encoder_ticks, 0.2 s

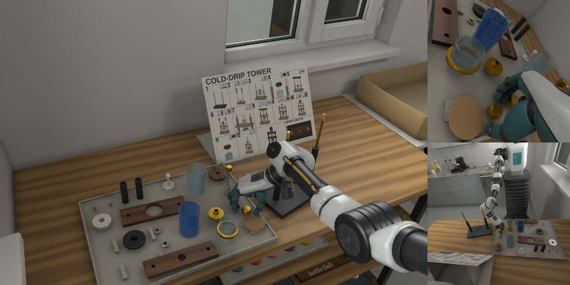R joints 52 5 37 39 -68 -66, 643 -183 27, 3 5 -100, 59 80 6, 40, tips 15 19 125, 23 75 125, 6 74 125, -10 41 66, -21 39 60. Torso joints 372. Base. Camera 23 262 825, 71 -37 -60, -44 -90 4
2637,2104,2469,2494,1278,1303,40,15,19,125,23,75,125,6,74,125,-10,41,66,-21,39,60,372,0,0,2048

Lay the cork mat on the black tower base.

2642,2104,2454,2496,1286,1296,40,15,19,125,23,74,125,7,74,125,-10,41,66,-22,39,60,372,0,0,2048
